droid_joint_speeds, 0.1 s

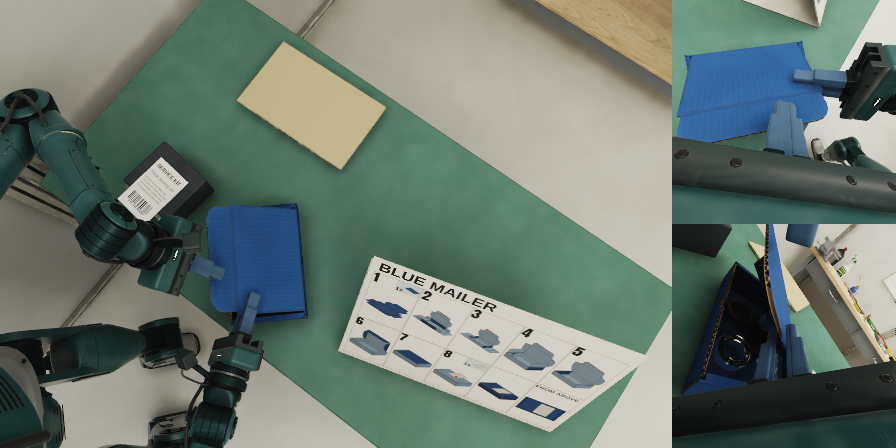R joints 29 18 -63 101 -142 22 -63, 428 143 113, 40 89 -23, 54 -2 84, 7. L joints 27 58 -29 141 -125 85 32, 387 193 183, 48 -26 -84, -46 -89 1, 0. Torso joints 437. Base. Camera 559 43 1058, 4 21 -98, 98 -20 0

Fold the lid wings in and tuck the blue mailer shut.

[0.00, 0.00, 0.00, 0.00, -0.01, 0.00, 0.00, 0.96, -0.09, 0.17, 0.08, -0.18, 0.28, -0.26, -0.42, 1.00, 0.000, 0.000, 0.000, 0.00]
